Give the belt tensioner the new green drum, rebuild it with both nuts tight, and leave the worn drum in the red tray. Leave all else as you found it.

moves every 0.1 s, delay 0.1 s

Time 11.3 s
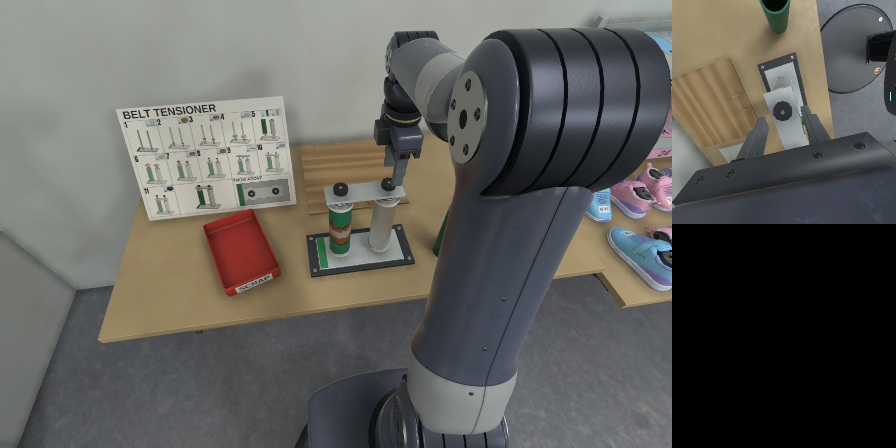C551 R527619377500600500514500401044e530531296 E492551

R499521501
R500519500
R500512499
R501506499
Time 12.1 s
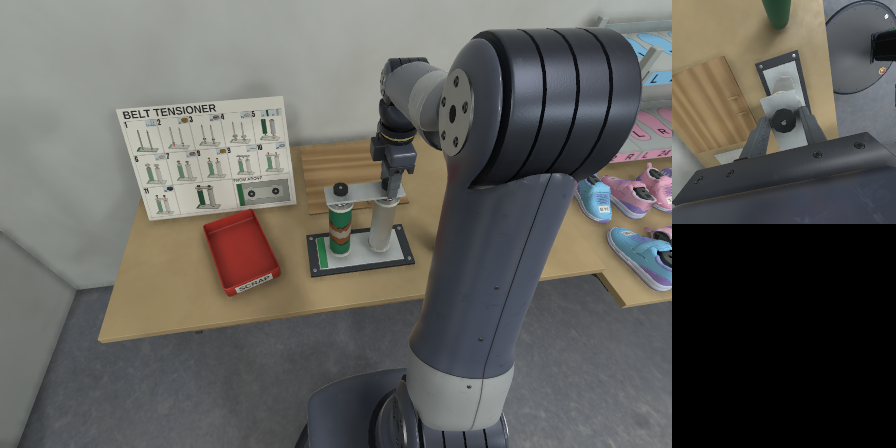C551 R527627377500600500514500401041e530532299 E492551

hold
hold
hold
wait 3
R501499499500476500500
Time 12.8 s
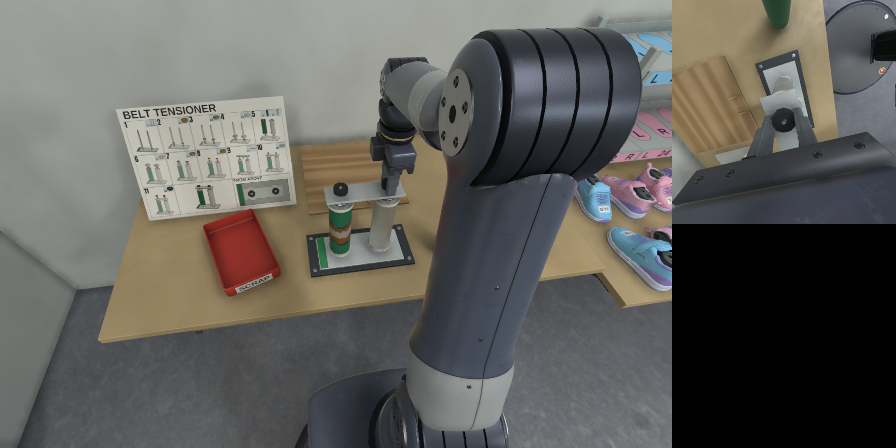C551 R527627377500600500514500401030e530532299 E492551

R501499499499452500500
R501499500499444500500
R501499500499442500500
R501499500499441500500
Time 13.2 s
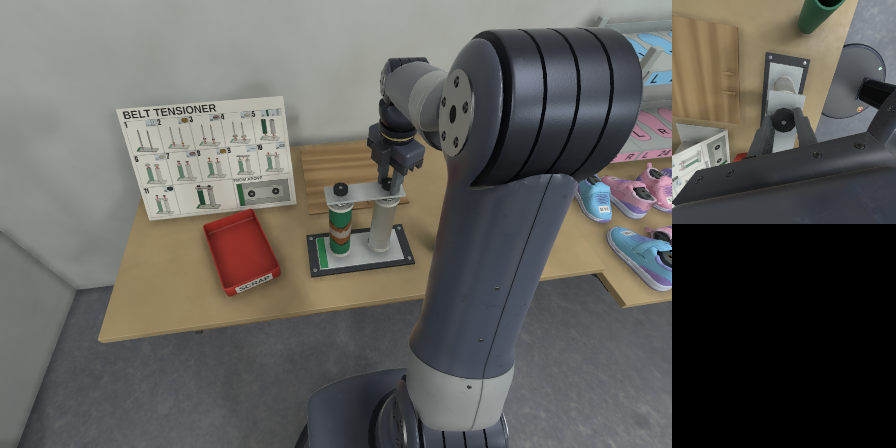C551 R527627377500600501572501431030e530532299 E492551

R500499500499443500500
R500499500499443499500
R500499500499441499500
R500499500499441499500
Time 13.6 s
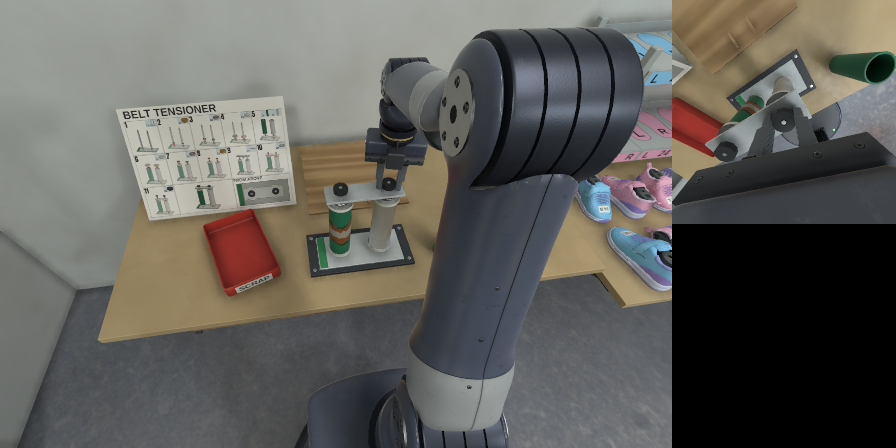C551 R529625376499600501599501510030e532530298 E492551

R500499500499442499500
R500499500499442500500
R500499500499443500500
R500499500499443500500
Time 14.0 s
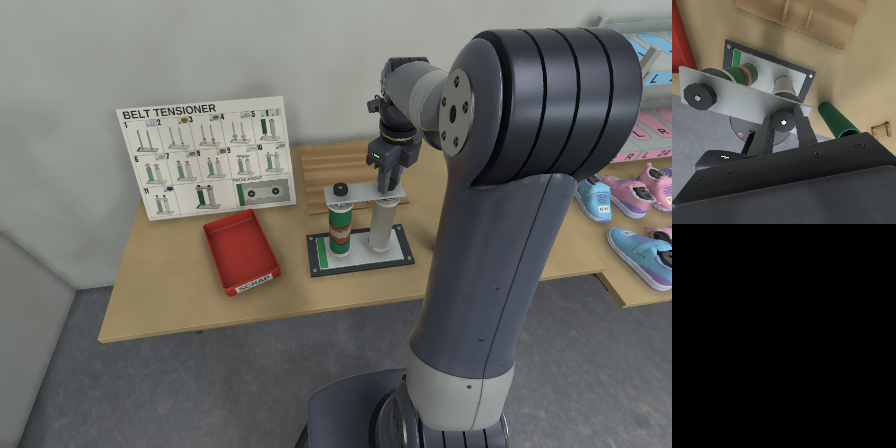C551 R527627377500600500557500582030e530532299 E492551

R500499500499442500500
R500499500499442500500
R499499499499442500500
R499499499499443500500
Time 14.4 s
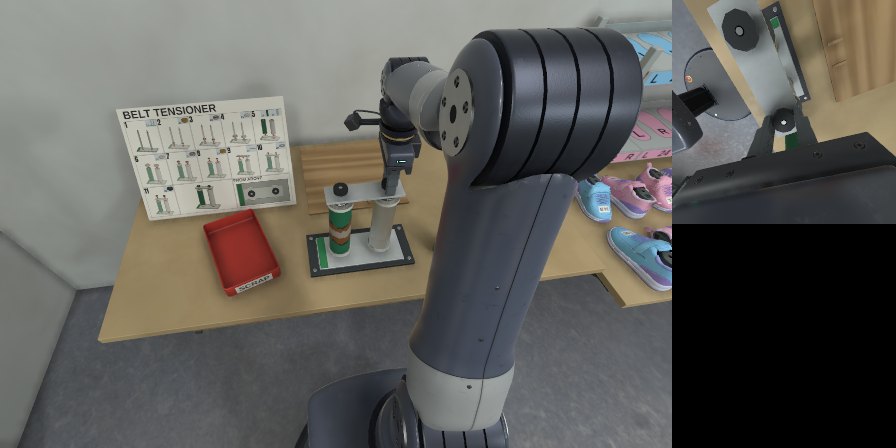C551 R527627377500600501475499597030e530532299 E492551

R500499499499442500500
R500499499499441499500
R500499499499447499500
R500499499499466499500
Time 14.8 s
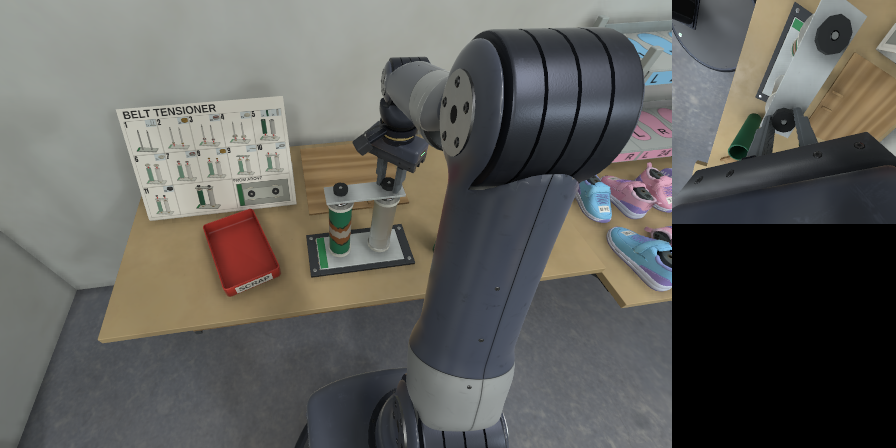C551 R527627377499600501410499544030e530532299 E492551

R500499499499488499500
hold
hold
R500499499499500499510
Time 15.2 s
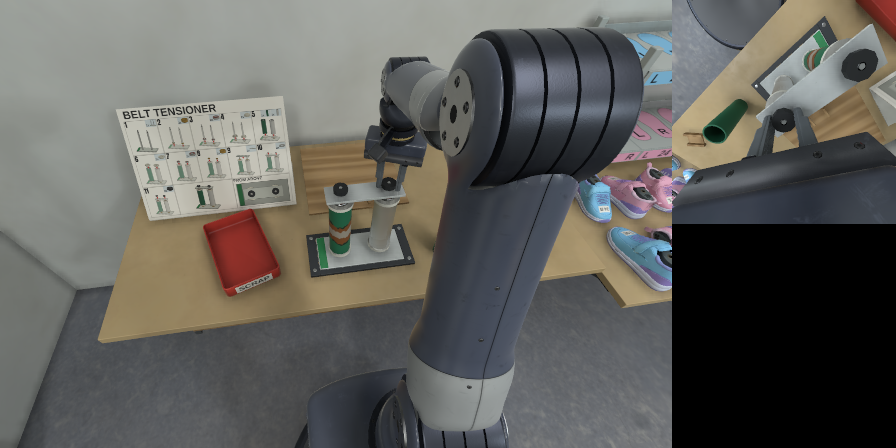C551 R527627377499600501403499525030e530532299 E492551

R500499499499500499508
hold
hold
R501500499500504500500
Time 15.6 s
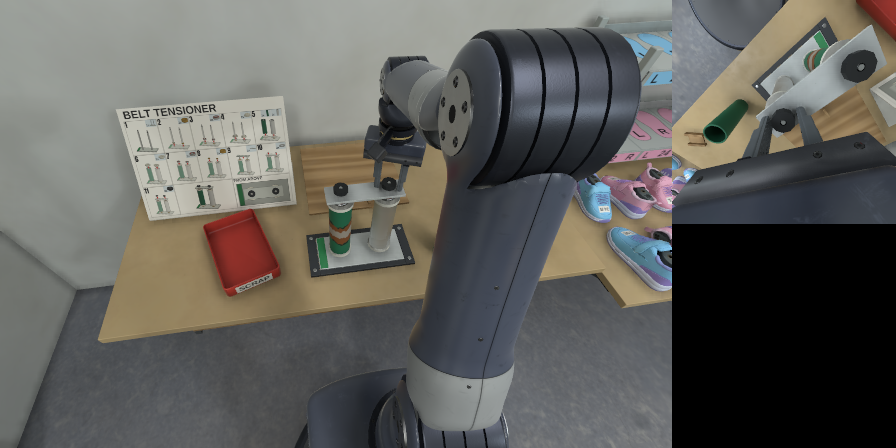C551 R527627377500600500403500525038e530533300 E492551

R501500499500524500500
R501500499501546500500
R500499500501557500500
R500499499500558500500
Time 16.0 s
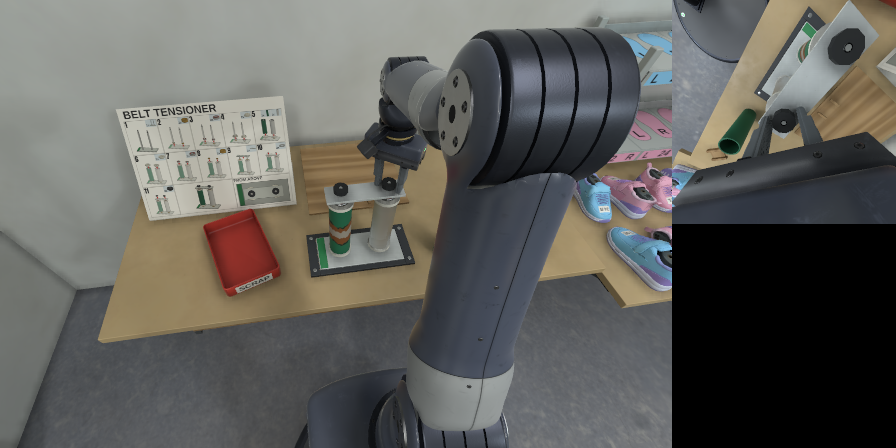C551 R527627377500600500424500565038e530532299 E492551

R500500499500559500500
R501500500501558500500
R501499500501558500500
R501499499500557500500
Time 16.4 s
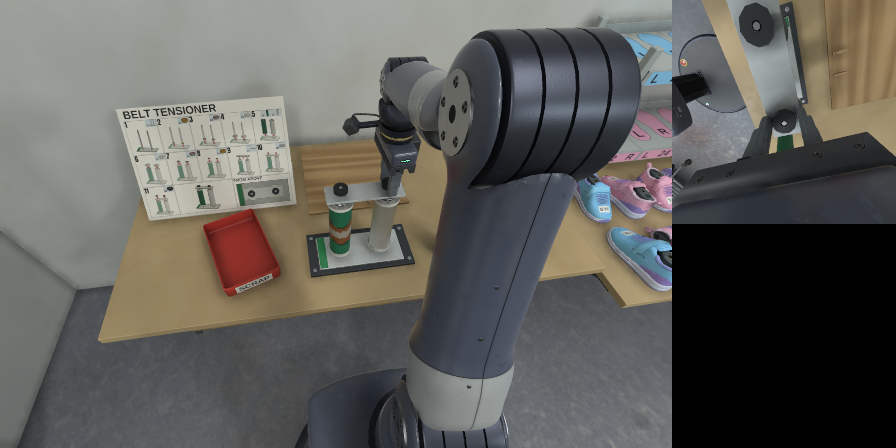C551 R527627377500600500501500600038e530532299 E492551

R500499499500559500500
R500500500500557500500
R500500500500558500500
R501500499500559500500
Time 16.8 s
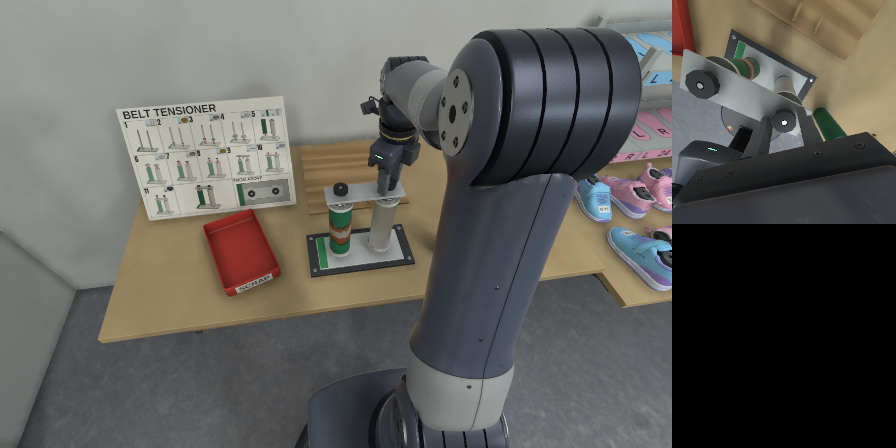C551 R527627377500600500577500564038e530533300 E492551

R501499499501558500500
R500499499501558500500
R500499499500558500500
R500500500500558500500
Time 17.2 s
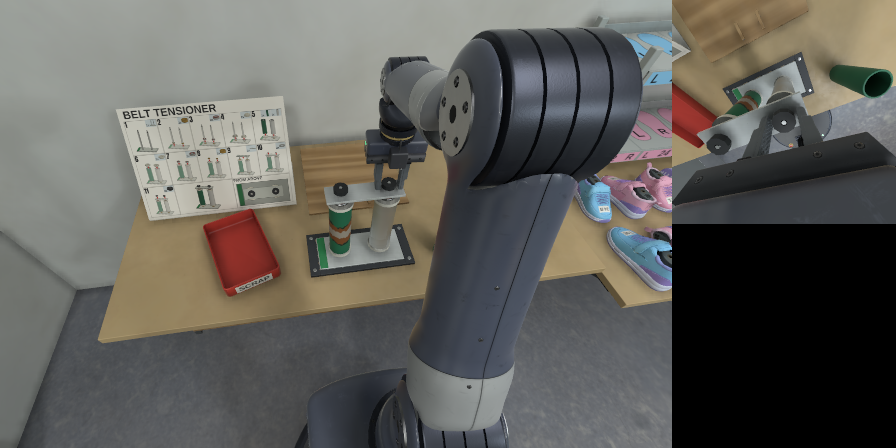C551 R527627377500600500598500482038e530532299 E492551

R501500500500558500500
R501499499501558500500
R501499499501558499500
R500500499500558500500
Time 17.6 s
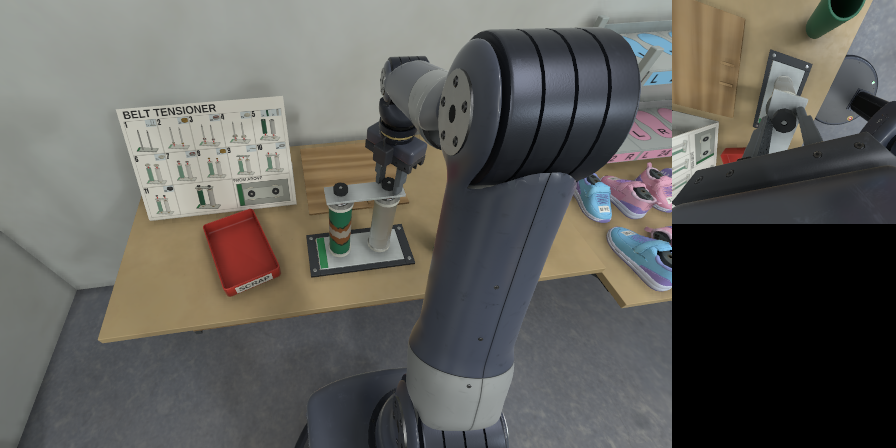C551 R527627377500600500550500414038e530532299 E492551

R500500500500559500500
R501499500501559500500
R500499499501558500500
R500500499501559500500
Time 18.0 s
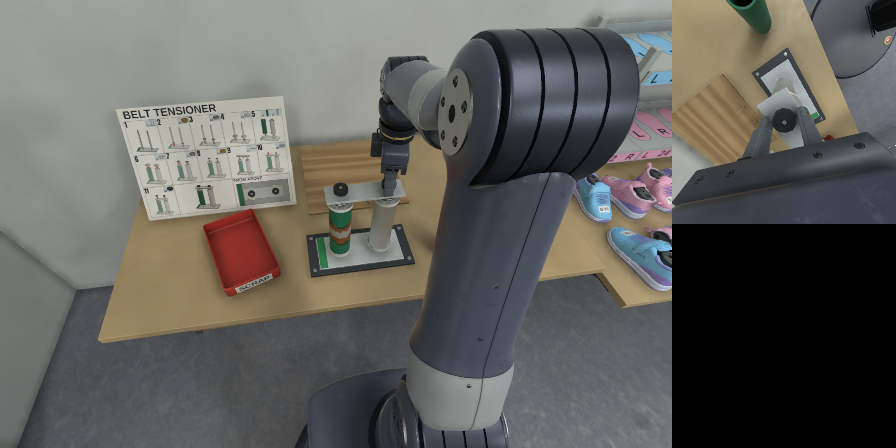C551 R527627377500600500466500406038e530532299 E492551

R500500499500558500500
R501499499500554500500
R501499500500535500500
R500500500500512500500
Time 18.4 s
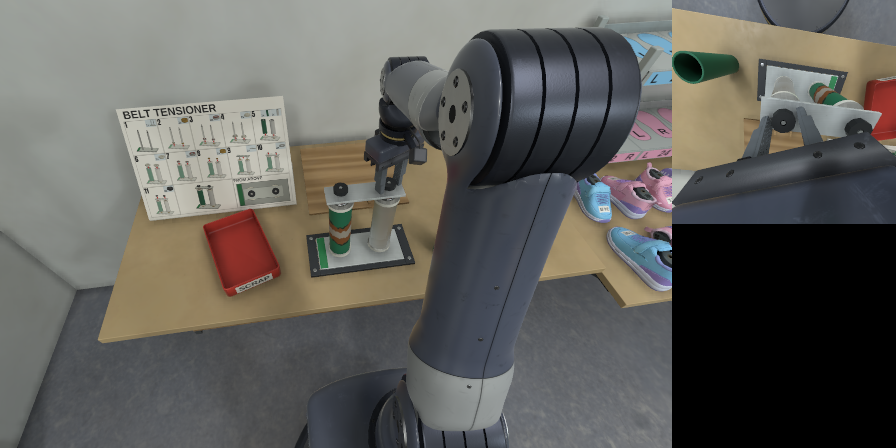C551 R527627377500600500409500459038e530532299 E492551

hold
hold
R501499499500500500482
hold
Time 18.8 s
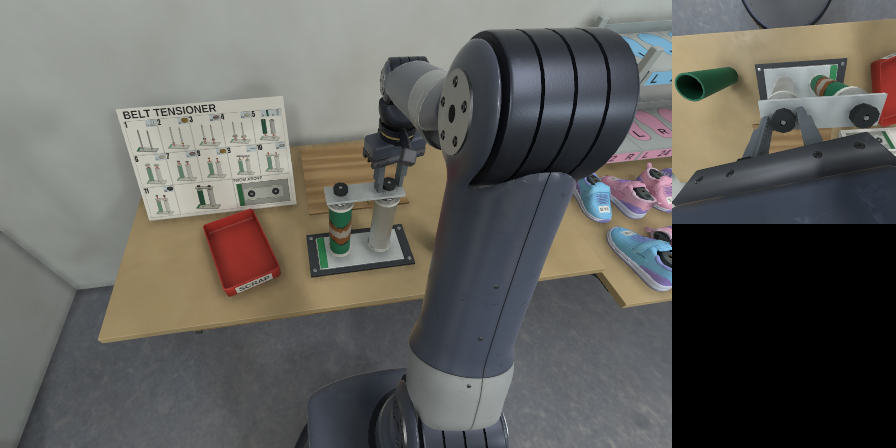C551 R527627377500600500407500464038e530533300 E492551

hold
hold
R500499499500496500500
R500499499500476500500
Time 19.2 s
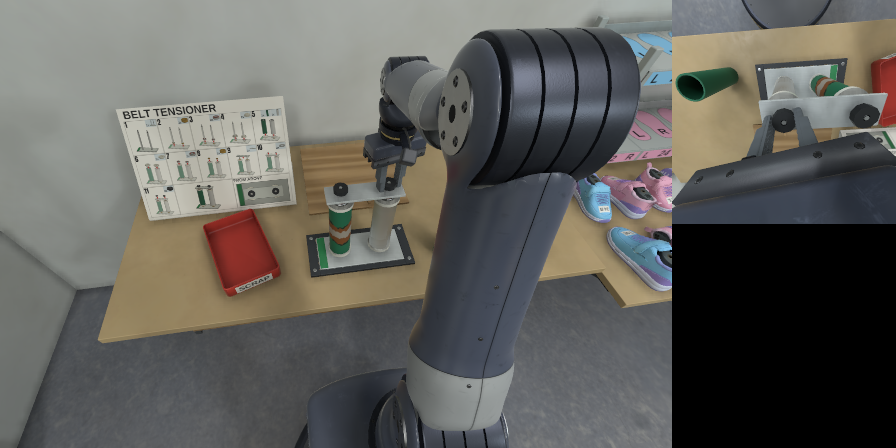C551 R527627377500600500407500463030e530533300 E492551

R500499499500454500500
R500499499500444500500
R500499499500442500500
R500499499500441500500
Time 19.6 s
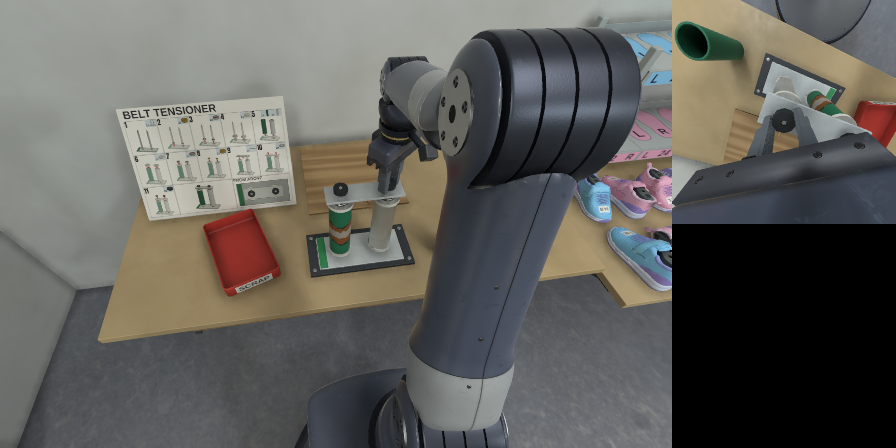C551 R527627377500600500449500414030e530532299 E492551

R500499499499441500500
R500499499499441500500
R500499499499442500500
R500499499499442500500
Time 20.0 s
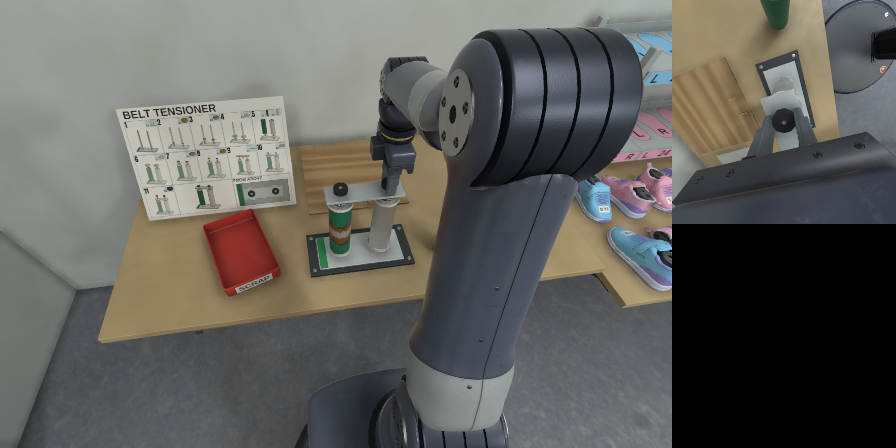C551 R527627377500600501533501406030e530532299 E492551

R500499499499441500500
R500499499499442500500
R500499499499442499500
R500499499499441499500
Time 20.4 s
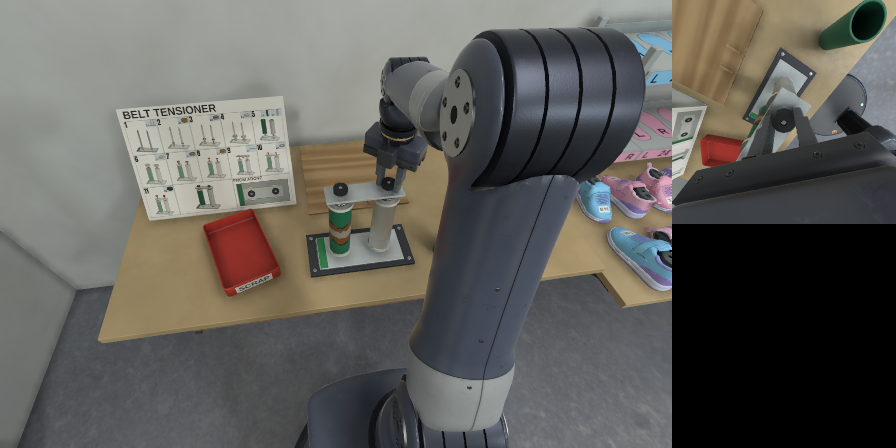C551 R527627377499600501594501465030e530532299 E492551

R500499499499441499500
R500499499499441499500
R500499499499441499500
R500499499499443499500
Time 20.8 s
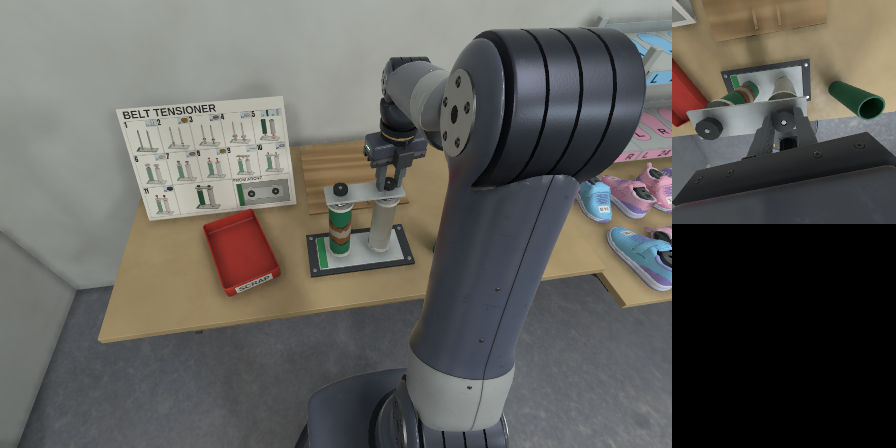C551 R527627377499600501587501549030e530532299 E492551

R500499499499441499500
R500499499499442499500
R500499499500442499500
R500499499500441500500
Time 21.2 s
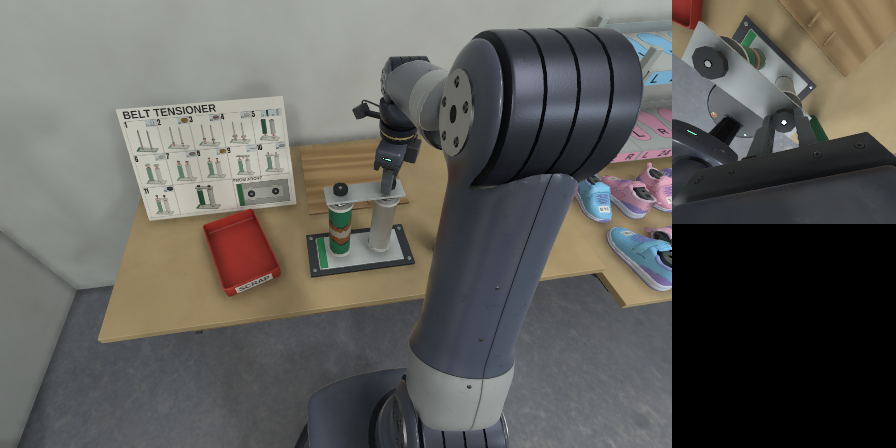C551 R527627377500600500519500598030e530532299 E492551

R500499499500441500500
R500499499500442500500
R500499499499442500500
R500499499499442500500
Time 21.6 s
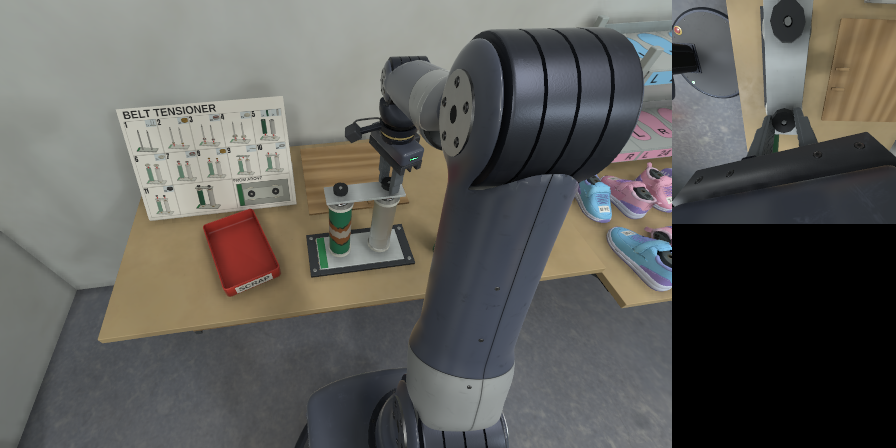C551 R527627377500600500436499577030e530532299 E492551

R500499499499446500500
R500499499499465499500
R500499499500487499500
hold
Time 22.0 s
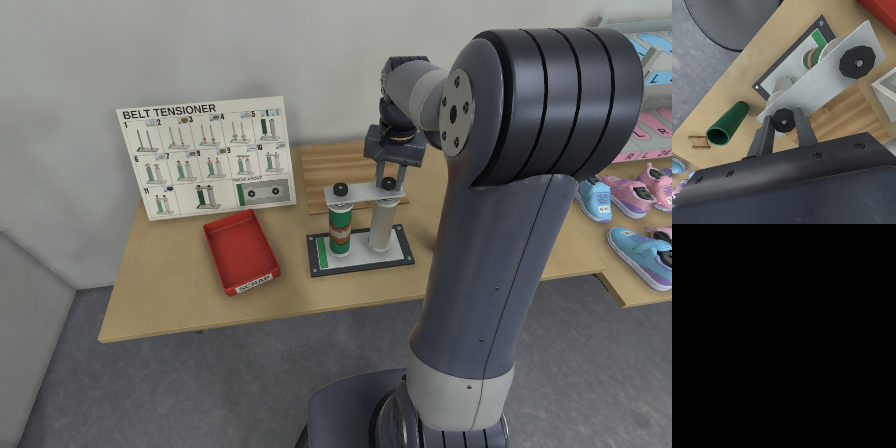C551 R527627377500600501403499526030e530532299 E492551

hold
R500499499500501500510
R500499499500501500508
hold
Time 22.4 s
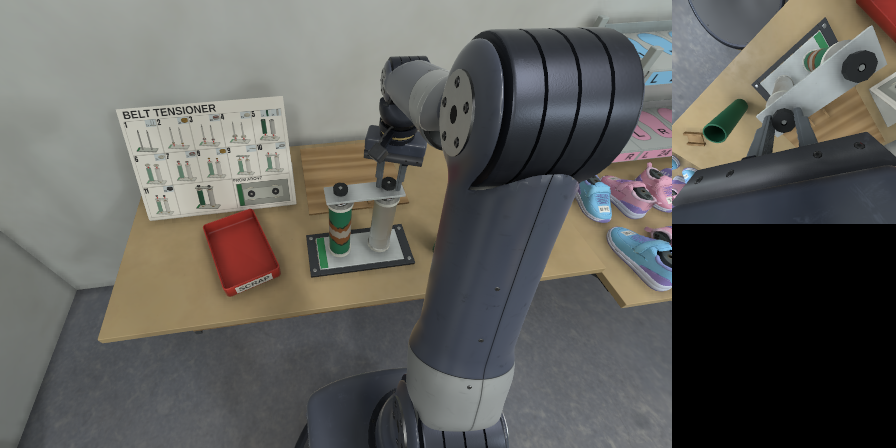C551 R527627377499600500403499525037e530532299 E492551

hold
R501500500500504499500
R501500500500524499500
R501500500500546500500
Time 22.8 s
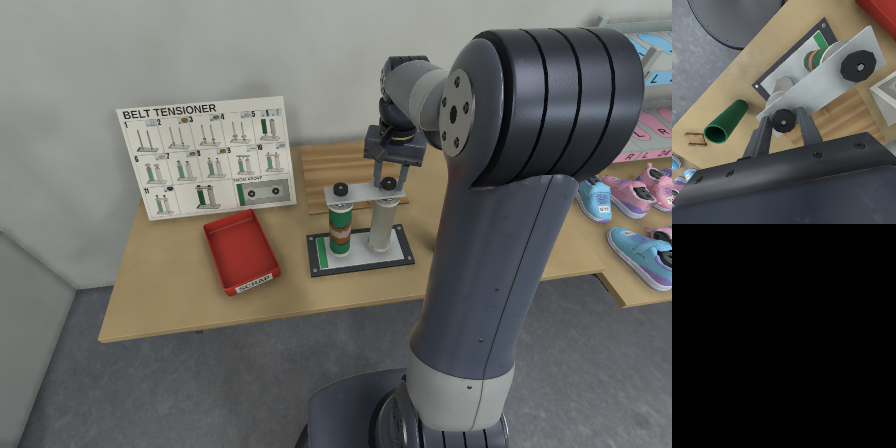C551 R527627377500600500405500531038e530532299 E492551

R501499499500557500500
R500499499500557500500
R500499499501558500500
R500500499501559500500
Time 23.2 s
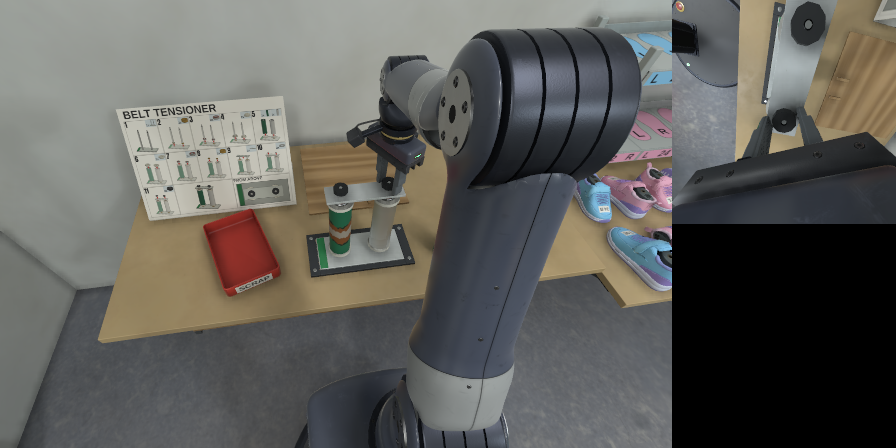C551 R527627377500600500459500591038e530532299 E492551

R501500499500558500500
R501500500500558500500
R501499500501558500500
R500499499501557500500
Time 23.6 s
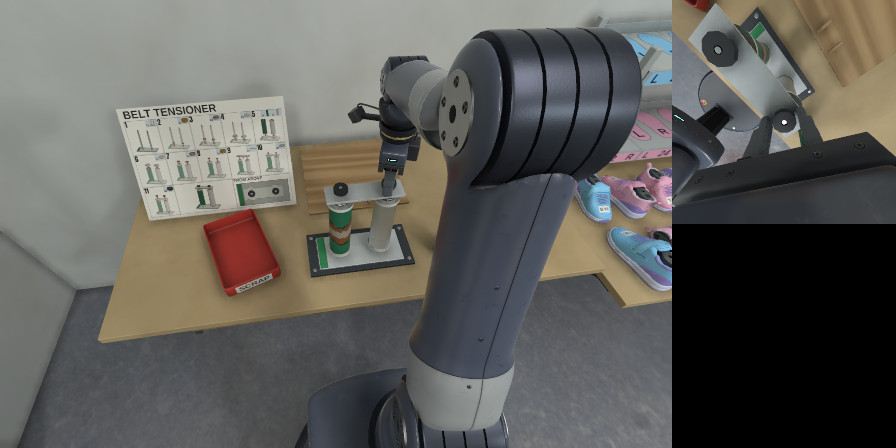C551 R527627377500600500543500590038e530532299 E492551

R500499499500558500500
R500500500500558500500
R500500500500559500500
R501499499500558500500
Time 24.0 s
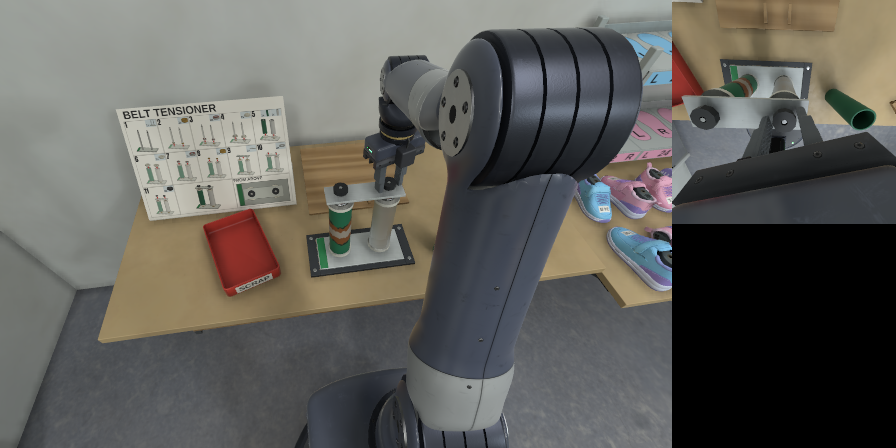C551 R527627377500600500597500525038e530532299 E492551

R501499499501558500500
R500500499501557500500
R500500499500557500500
R501500500500559500500
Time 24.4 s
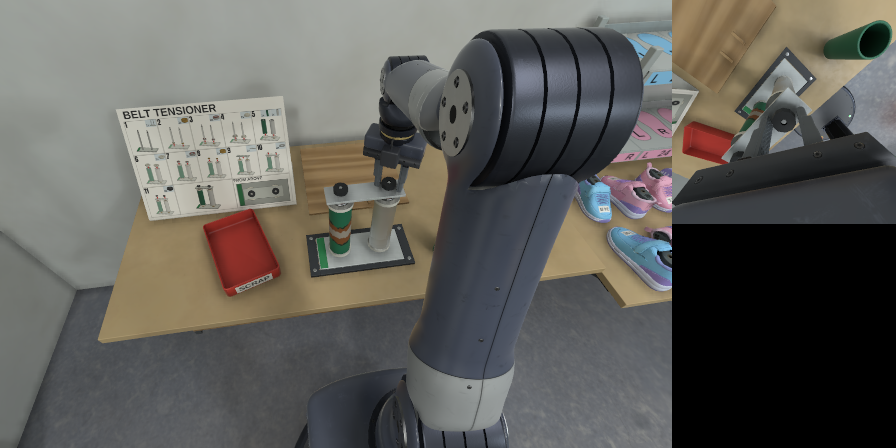C551 R527627377500600500582500443038e530532299 E492551

R501499500501558500500
R500499499501558500500
R500499499500558500500
R500500500500558500500
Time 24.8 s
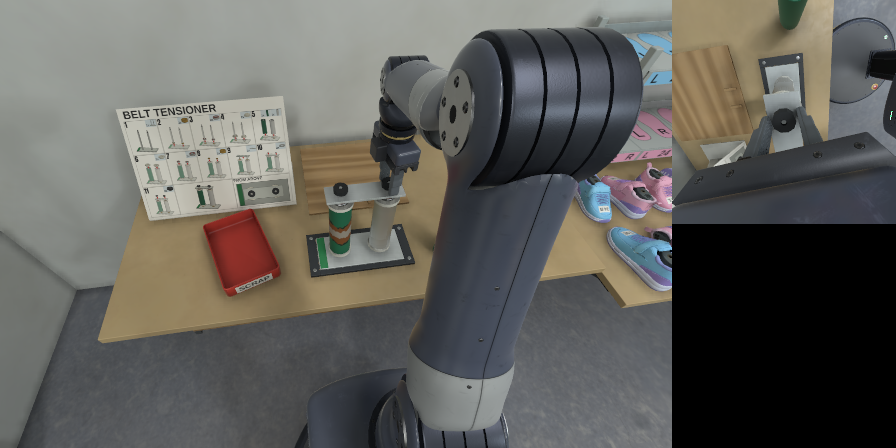C551 R527627377500600500508500400038e530532299 E492551

R501500500501558500500
R501499499501559499500
R501499499500559500500
R500500500500555500500
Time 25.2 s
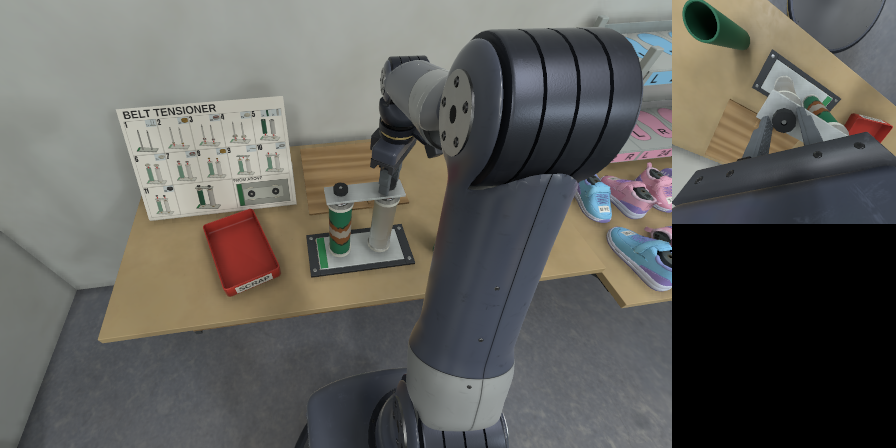C551 R527626377500600500429500429038e530532299 E492551

R500500500500534500500
R500499499501512500500
hold
R501499499500500500500
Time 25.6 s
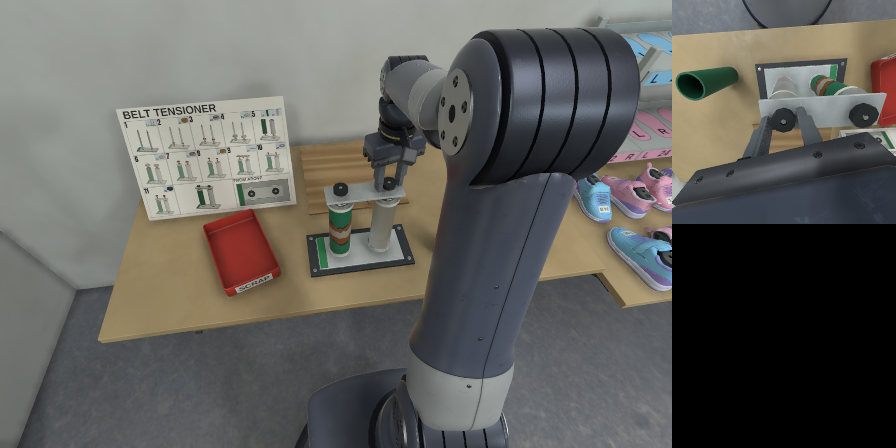C551 R527627377500600500407500464038e530532299 E492551

hold
hold
R500500499500500500482
hold
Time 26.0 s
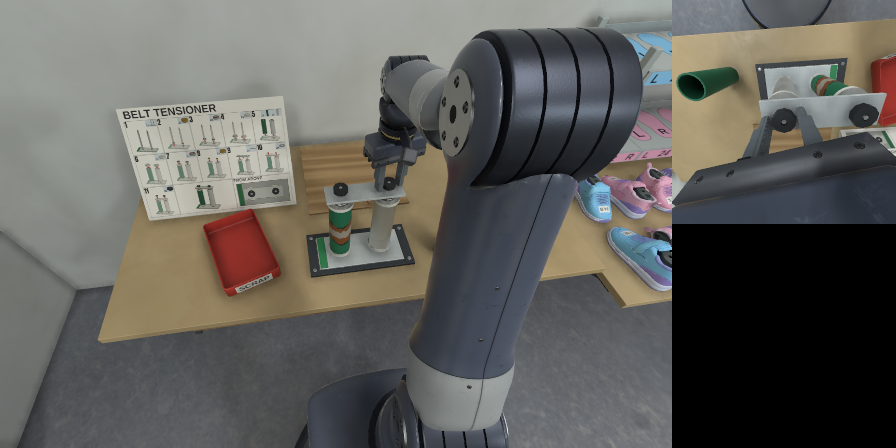C551 R527626377500600500407500464037e530532299 E492551

hold
hold
R500499500500496500500
R500499500500476500500
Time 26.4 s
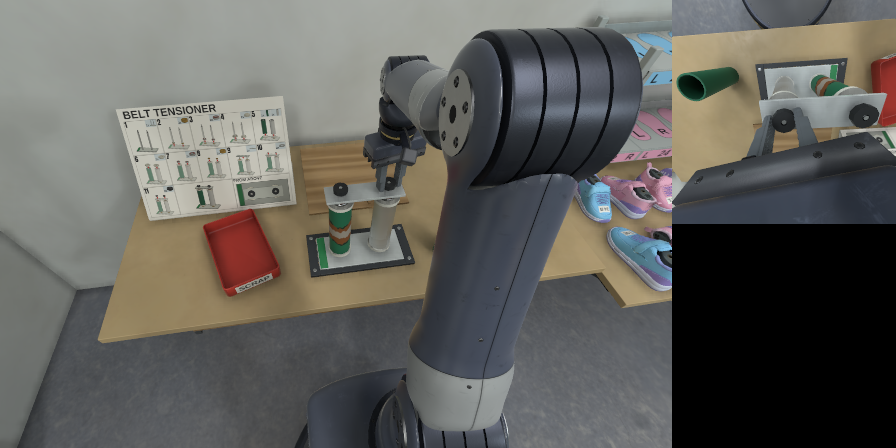C551 R527627377500600500407500463030e530532299 E492551

R500499500500454500500
R500499500500443500500
R500499500499441500500
R500499499499441500500
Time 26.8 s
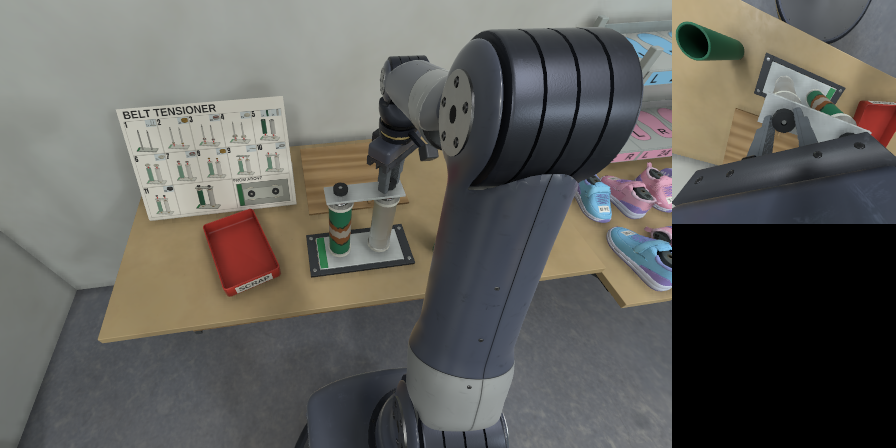C551 R527627377500600500449500414030e530532299 E492551

R500499499499440500500
R500499499499441500500
R500499499499442500500
R500499499499442500500
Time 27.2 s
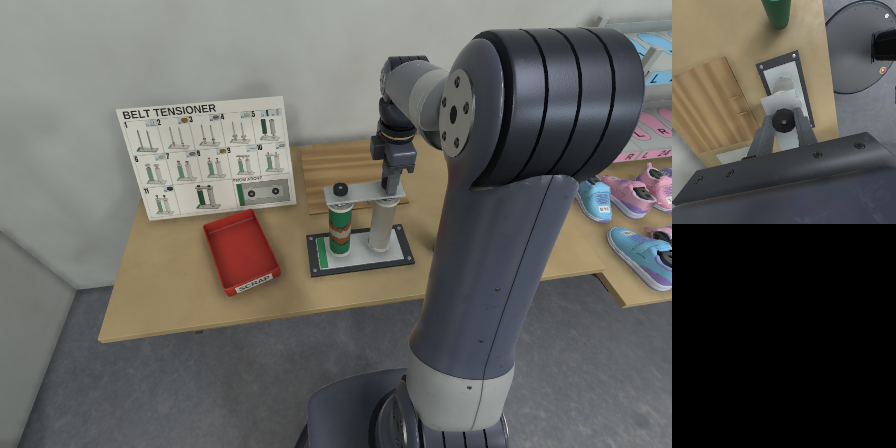C551 R527626377500600501534501406030e530532299 E492551

R500499499499442500500
R500499499499442500500
R500499499499441499500
R500499499499441499500
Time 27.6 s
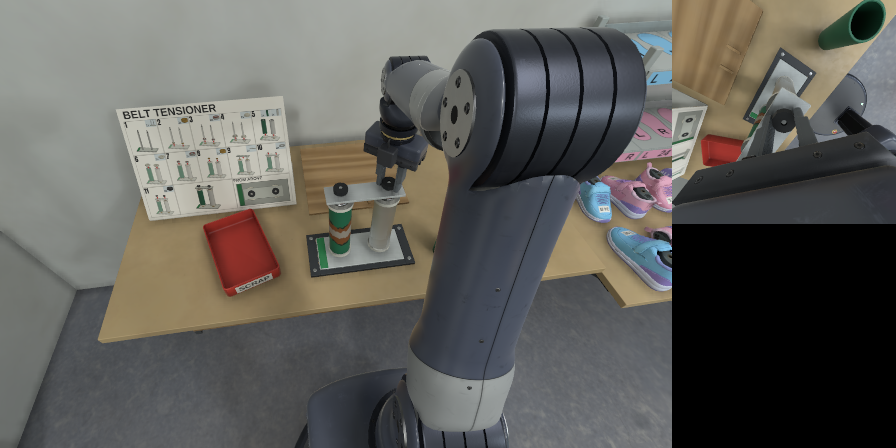C551 R527626377499600501593501464030e530532299 E492551

R500499499499441499500
R500499499499441499500
R500499499499442499500
R500499499499442499500
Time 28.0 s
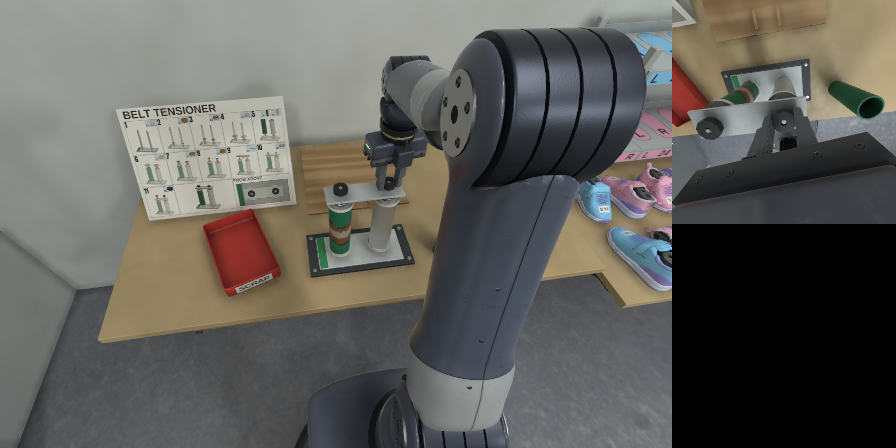C551 R527626377499600501587501549030e530532299 E492551

R500499499499441499500
R500499499500441499500
R500499499500442499500
R500499499500441499500
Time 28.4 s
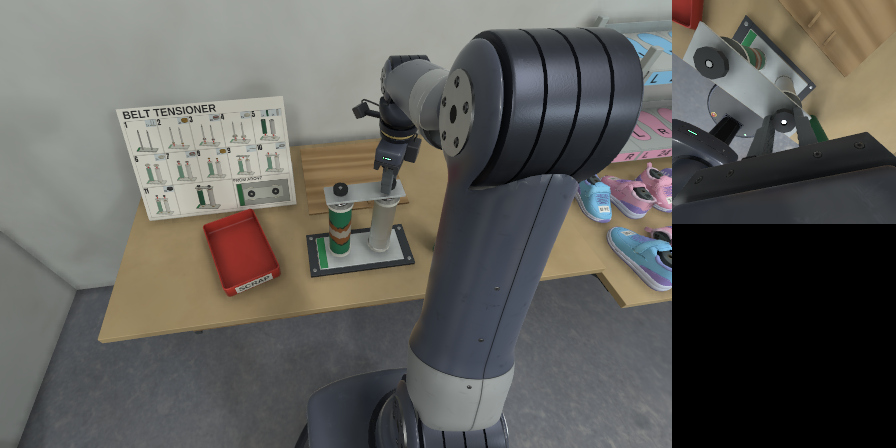C551 R527626377499600500519500598030e530532299 E492551

R500499499500442500500
R500499499499443500500
R500499499499442500500
R500499499499442500500
